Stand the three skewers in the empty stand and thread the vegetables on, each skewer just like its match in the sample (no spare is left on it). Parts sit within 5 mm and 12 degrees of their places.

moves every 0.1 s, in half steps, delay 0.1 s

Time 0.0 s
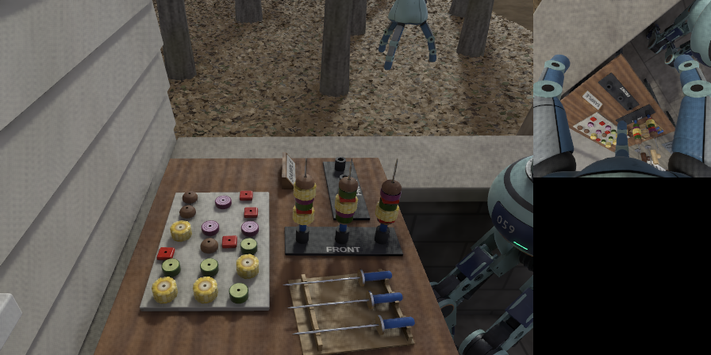C535 R586591519500600499538499408142t500418647i571541647m429541647e646512458

hold
B502502500
B507506500
B515512500
B522519500
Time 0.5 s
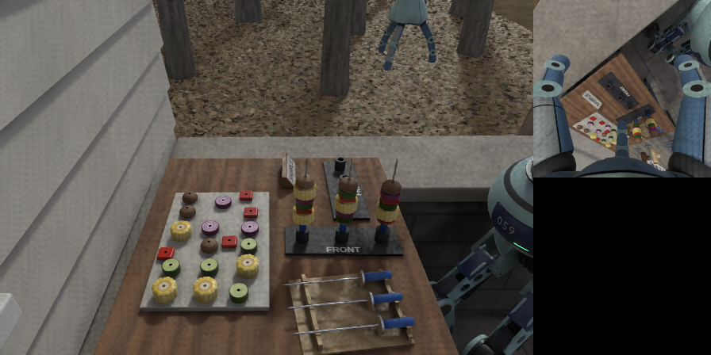C535 R585591517500600499538499408142t500418647i571541647m429541647e645512456

B528524500
B533529500
B537531500
B540533499
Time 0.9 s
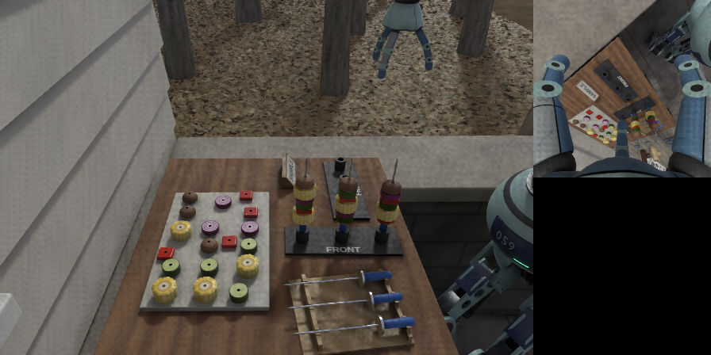C535 R577591501500600499538499408142t500418647i571541647m429541647e638512443

B541535499
B540535500
B539534500
B536531500
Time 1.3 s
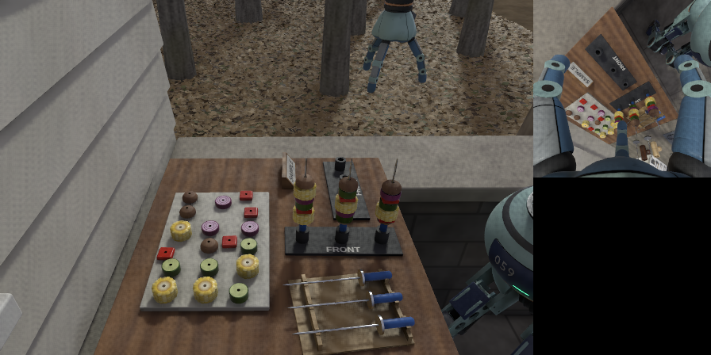C535 R567591480500600500538499407142t500418647i571541647m429541647e628512422

B533527500
B527522500
B521518500
B514512500
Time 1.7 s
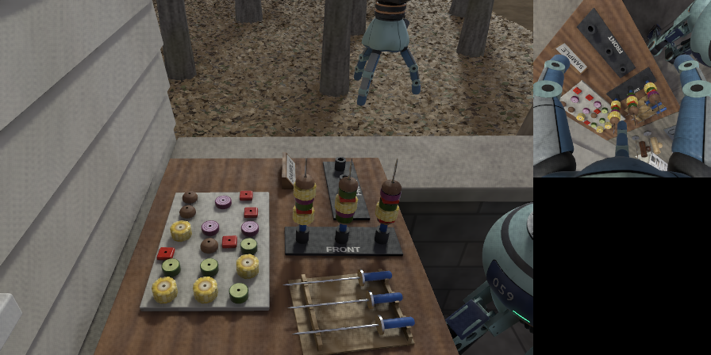C535 R558591464501600500538499407142t500418647i571541647m429541647e618512403

B506506500
hold
hold
hold
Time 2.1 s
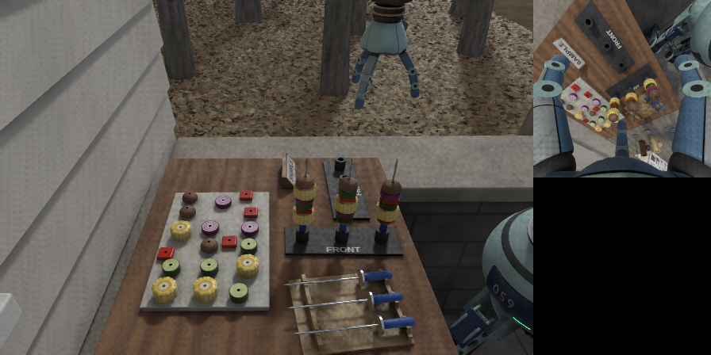C535 R558591462500600499538499407142t500418647i571541647m429541647e617512401

hold
hold
hold
R497504482500514500500t500502500i498499500m502499500
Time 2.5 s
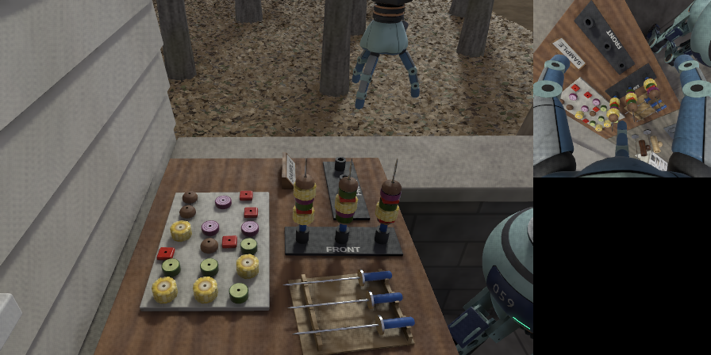C535 R557591462500600499538499407142t500418647i571541647m429541647e617512401

R495508463498530499500t500512500i490494500m510494500
R492512445498546499500i490494500m510494500
R489516436496558499500t500510499i491495499m509495499
R490516432496566499500t500507499i491495499m509495499
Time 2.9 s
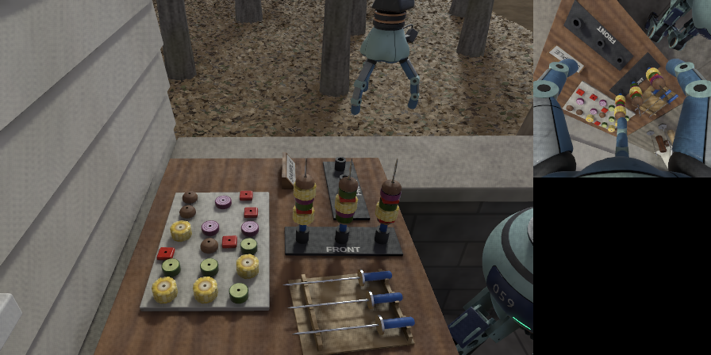C535 R556593453501600499512499401125t500429647i561535647m439535647e619511398

R491516436496568499500t500505500i490495500m510495500
R491514441497570501500t500505500i489494500m511494500
R490514444498570499500t500506500i489494500m511494500
R492514447496570499500t500508500i490494500m510494500
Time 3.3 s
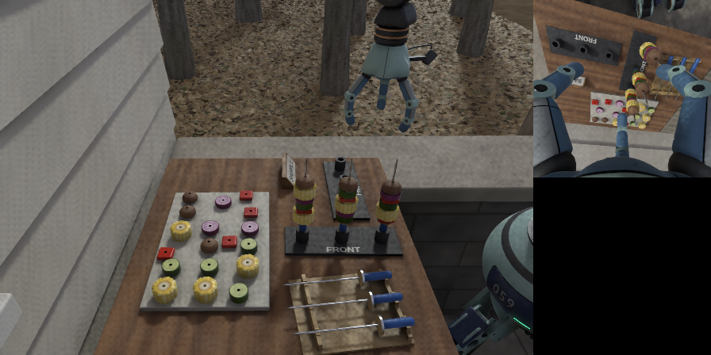C535 R554596439500600497462497408102t500437646i549529647m451529647e623511393

R493516448494570498500t500509500i490494500m510494500
R493514450496570499500t500509500i490494500m510494500
R492514451496570499500t500509500i490494500m510494500
R492516453495568496500t500508500i491495500m509495500
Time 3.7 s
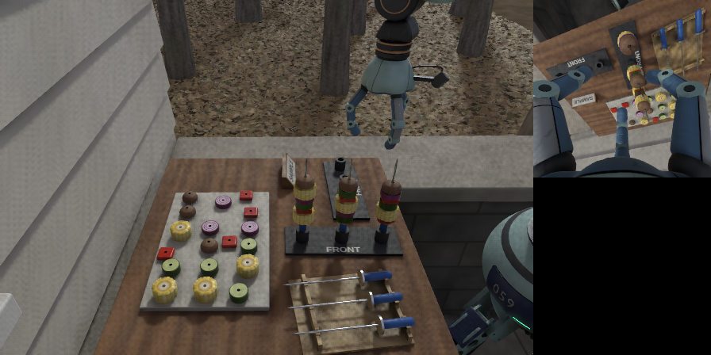C535 R552600427499600495417497444072t500449646i535521647m465521647e626510391

R494516454495568496500t500512500i496497500m504497500
R493516456495570496500t500512500i497498500m503498500
R495514456495570496500t500504500
R495516456495568494500t500507498i487493496m513493496
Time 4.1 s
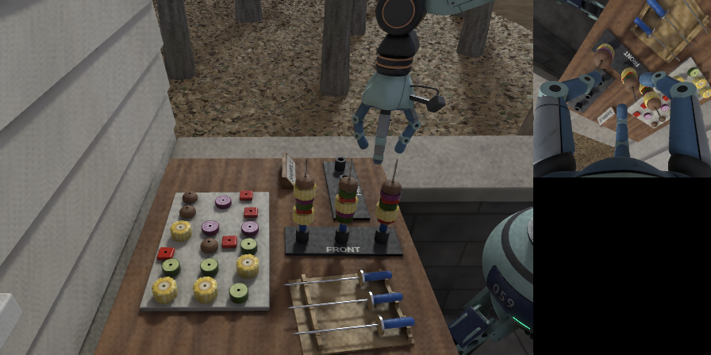C535 R551603418499600493401498487057t500461647i531518647m469518647e627510390

R493516456495570494500t500504500i499500500m501500500
R492518458495570494500t500509498i492495497m508495497
R494518458496570492500t500501501i505503502m495503502
R494520458496568492500
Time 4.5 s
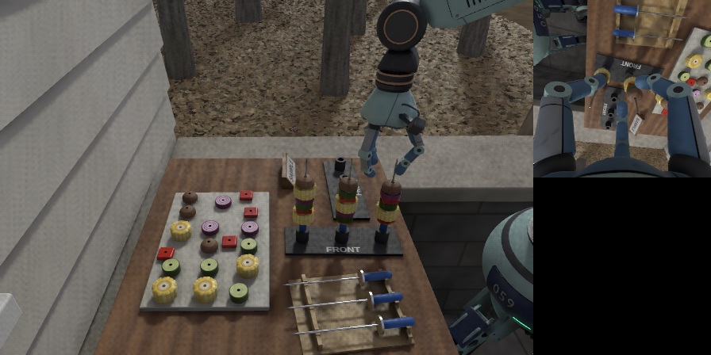C535 R550607407500600491410504544042t500468645i524514645m476514645e627510390

R494520458496568492500i506503502
R494522458497568491500
R494522458497570491500
R494524460497568489500
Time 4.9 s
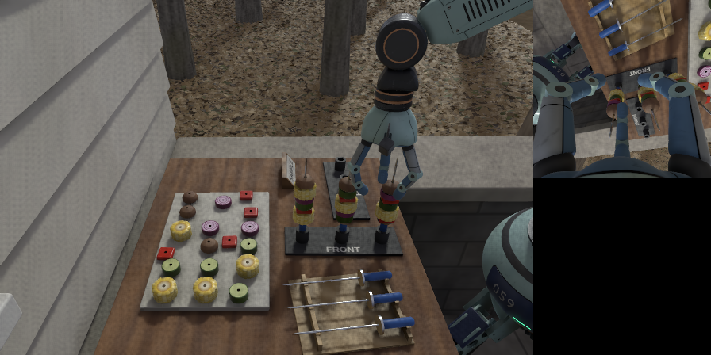C535 R548612398502599489444510582051t500466647i529517647m471517647e624510391

R495526463497568489500m499500500
R496530465498568487500
R496534467500568485500
R495536469500568485500
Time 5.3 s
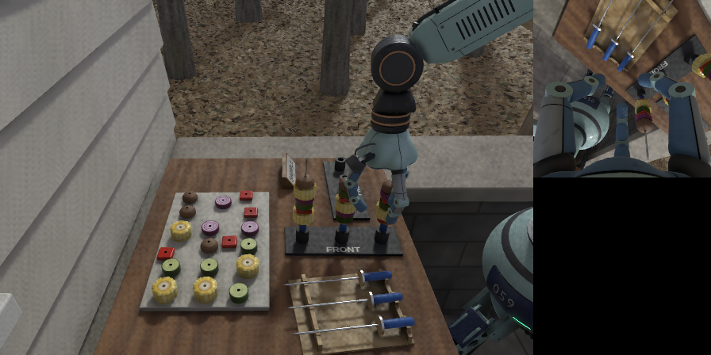C535 R548618390505599487492514599052t500466647i529517647m471517647e619512391

R496538472501568484500
R498542474503566482500
R497544476505566483500
R498546474505566483500
